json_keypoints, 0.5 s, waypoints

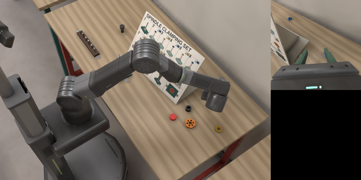R 645 -320 979, 52 47 -72, 66 -75 -1, 58. Base. Camera -123 -792 2249, 31 46 -83, 83 -56 0
{"arm": {"points": [583.1, -375.7, 1065.1, 619.7, -290.5, 979.6, 671.2, -349.0, 978.9]}, "base": [0.0, 0.0, 0.000]}

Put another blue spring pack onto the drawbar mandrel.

{"arm": {"points": [601.1, -405.0, 1030.5, 647.6, -322.8, 946.9, 693.4, -385.8, 946.8]}, "base": [0.0, -0.1, 0.000]}
